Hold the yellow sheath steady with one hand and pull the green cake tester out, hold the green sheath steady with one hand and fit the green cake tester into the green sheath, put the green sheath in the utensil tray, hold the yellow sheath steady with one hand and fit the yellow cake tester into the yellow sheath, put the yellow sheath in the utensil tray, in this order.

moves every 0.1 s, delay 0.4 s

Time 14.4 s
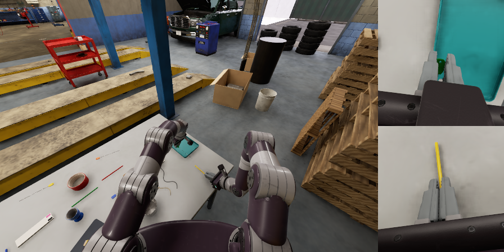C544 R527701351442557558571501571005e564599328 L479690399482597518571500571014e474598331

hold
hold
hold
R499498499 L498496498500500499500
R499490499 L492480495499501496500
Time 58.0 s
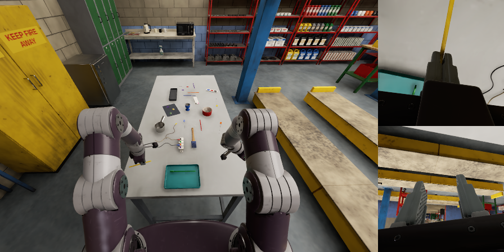C544 R586669361566574510466518592045e547566318 L435678356499600510476490597005e441561313

L505486486506489486500
L504486486506489487500
L504486486506489487500e491492484
L505486486506488487500e491493485
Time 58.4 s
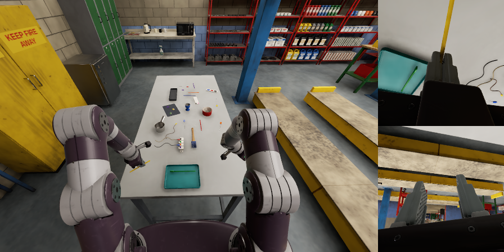C544 R586669361566574510466518592045e547566318 L437673351513597519460488591005e438556307

L505486486506488487500e491494485
L504486486506489487500e492496485
L504485487506489487500e493496485
L504485487506489487500e493496486
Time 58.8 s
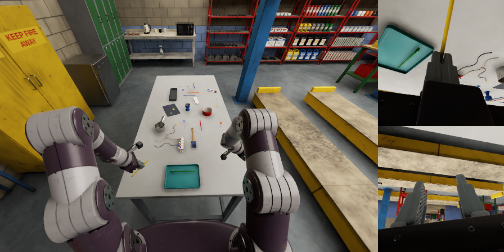C543 R586669361566574510466518592045e547567319 L439667345529590532441490580005e434552297

L504486487505490488500
L502491492503494492500
L501497497
hold
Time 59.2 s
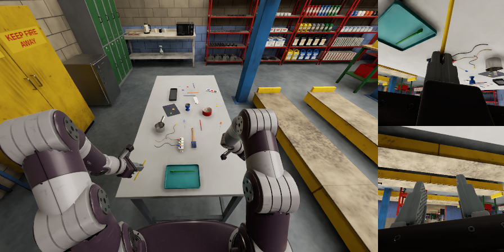C543 R586669361566574510466518592045e547566319 L440661340538580546427496568005e431549291

L501500499500500500500
hold
hold
hold
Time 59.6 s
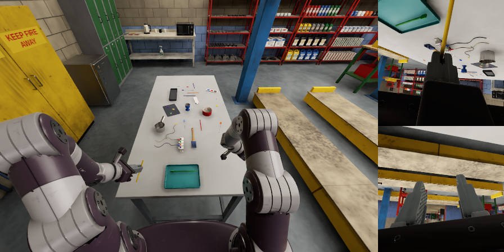C543 R586669361566574510466518592045e547566319 L441658338542575552422500562005e429549289

B499497502
B497491506
B495484510
B492478513
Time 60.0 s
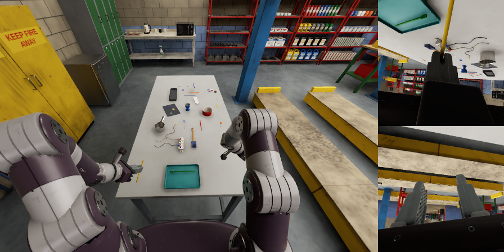C543 R586669361566574510466518592045e547566319 L441658338542575552422500562005e429549289

B490472517
B488466522
B487460526
B485455528
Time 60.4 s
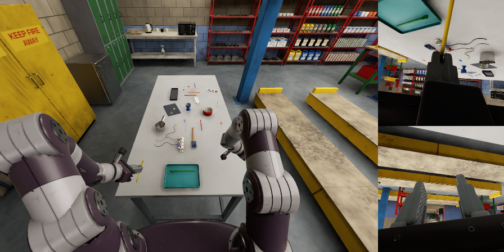C544 R586669361566574510466518592045e549566318 L442658337542574552422501562005e432549287

B483450531
B482446534
B481441537
B480438539
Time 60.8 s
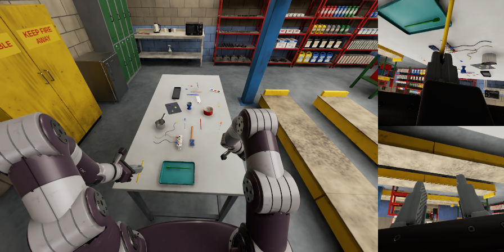C543 R586669361566574510466518592045e548566319 L441658338542574552422501562005e430549289

L501499500 B479435542
B479433543
B478430544
B478429544
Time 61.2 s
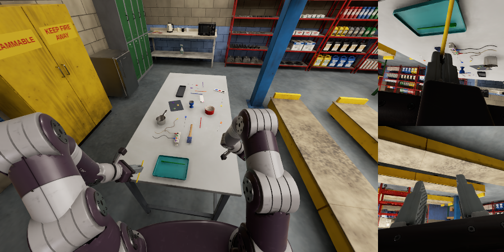C543 R586669361566574510466518592045e550566318 L441658338542574552422501562005e433549287

B477428545
B477428545
B477428545
B478430544
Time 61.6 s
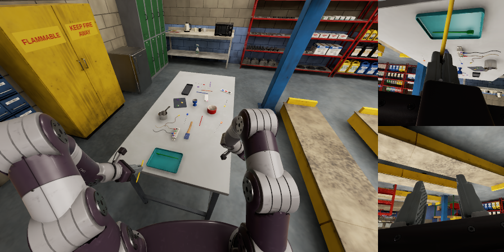C543 R586669361566574510466518592045e550567319 L441658338542574552422500562005e433549287

B478432543
B479435541
B480438539
B481441537
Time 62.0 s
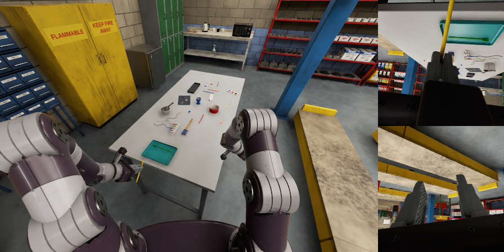C543 R586669361566574510466518592045e547567319 L441658338542574552422500562005e429549289

B482445535
B483449532
B485454529
B487460525
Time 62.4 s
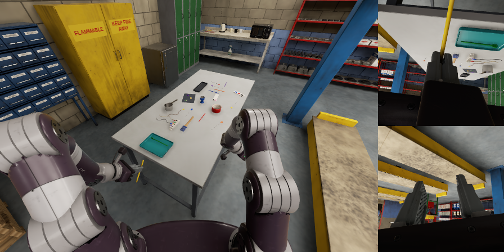C543 R585669361566574510466518592045e549567319 L441658338542575552422500562005e432549287

B489466522
B490472518
B492478514
B494484510
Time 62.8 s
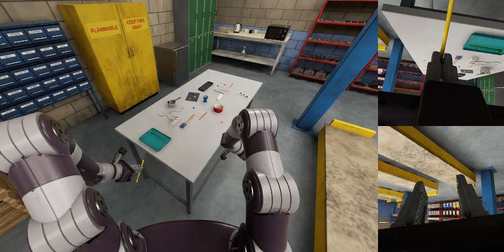C543 R585669361566574510466518592045e546567319 L441658338542575552422500562005e429549289

B497490506
B499495503
B502495504
B506489508
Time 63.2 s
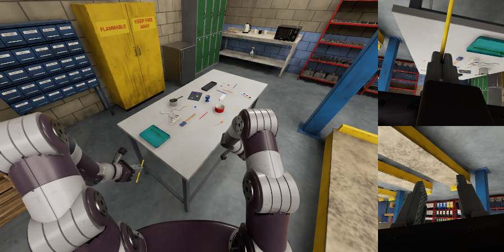C543 R585669361566574510466518592045e546567319 L441658338542575552422500562005e429549289

B510482513
B514474517
B517467522
B521461527
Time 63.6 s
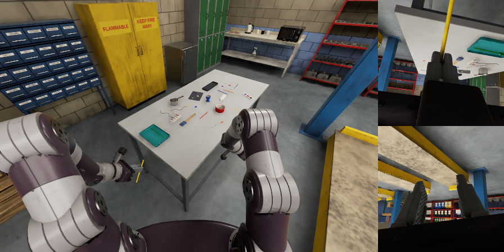C543 R586669361566574510466518592045e547567319 L441658338542575552422500562005e430549289

B524456531
B527451534
B530446537
B533443540
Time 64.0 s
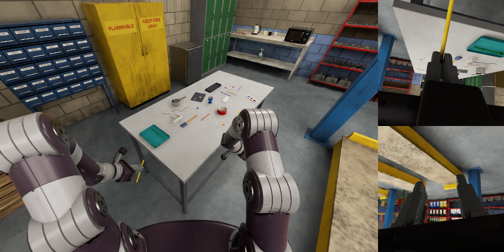C543 R586669361566574510466518592045e548567319 L442658338542574552422500562005e431549289

B534440542
B535438544
B535437544
B536436545
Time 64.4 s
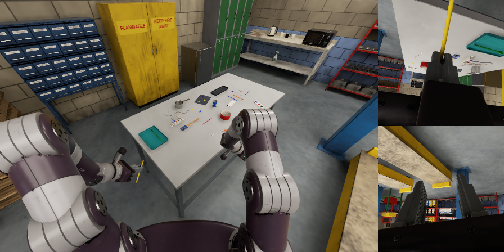C543 R586669361566574510466518592045e548567319 L441658338542574552422501562005e430549290

B536436545
B535438544
B534440541
B532442540
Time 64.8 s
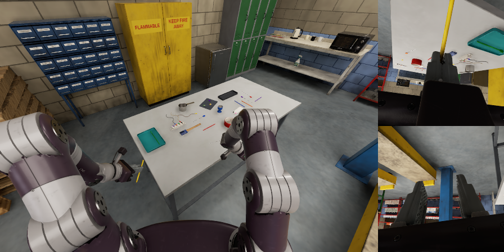C543 R585669361566574510466518592045e549567322 L441658338542575552422500562005e432549290

B530446538
B527450535
B525455531
B521461527
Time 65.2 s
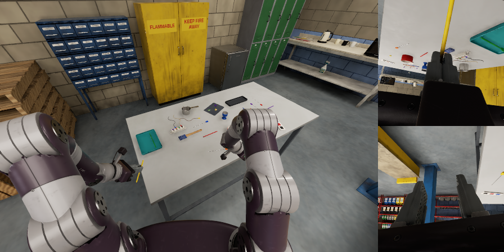C543 R585669361566574510466518592045e548567321 L441658338542575552422500562005e431549289

B518467523
B514474518
B510481513
B506488508
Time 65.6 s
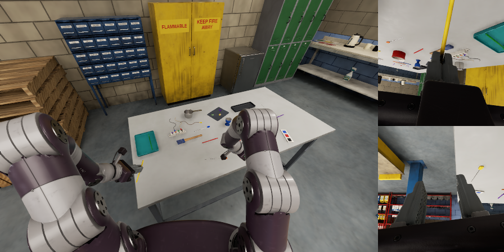C544 R585669361566574510466518592045e546566318 L441658338542575552422500562005e429549289

hold
hold
hold
R513503510501503507500
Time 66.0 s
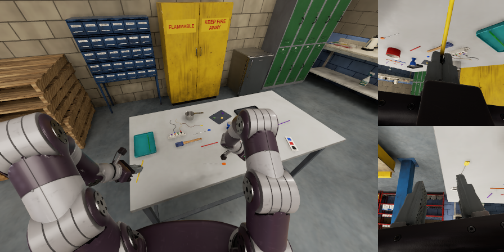C544 R585669361566574510466518592045e546566318 L441658337542575552422500562005e429549288

R528509521502506513500
R536514526502507516500
R536516525502507517500
R535518525503507517500
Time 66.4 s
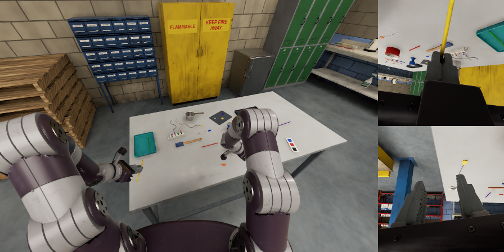C543 R586669361566575510466518592045e550567319 L441658338542574552422500562005e430549289

R533520525503507516500
R533523525503507516500
R531524523503506515500
R520516515502503510500
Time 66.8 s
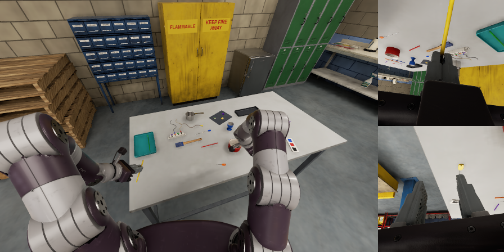C544 R600676372547588505474509596045e564574324 L441658338542575552422500562005e429549288

R508506505502501504500
R500499500
hold
hold
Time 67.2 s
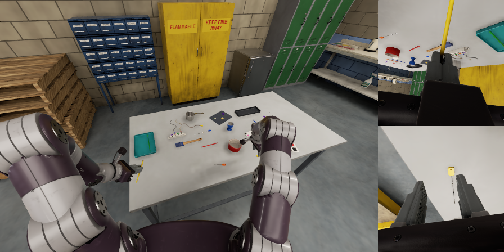C544 R611684381529596504482502598045e575586328 L441658338542575552422500562005e429549289

hold
R501499500
R501499500
R500499500
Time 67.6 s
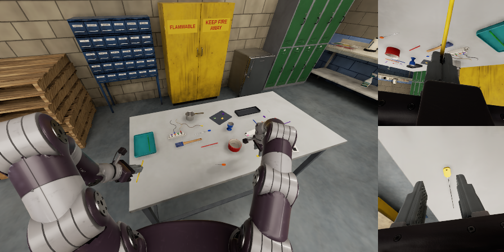C543 R613686382525597505483500598045e577589328 L441658338542575552422500562005e429549289

hold
hold
hold
R507509502500500499486
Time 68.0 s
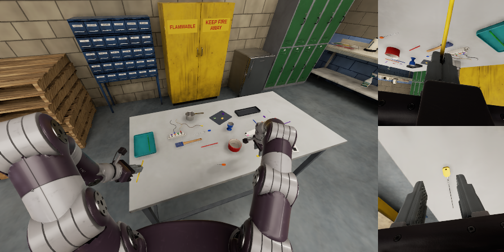C544 R613686383525597505483500598045e577589328 L441658338542575552422500562005e429549289

R514519505
R518525507499500500500
R518525507
R514522505
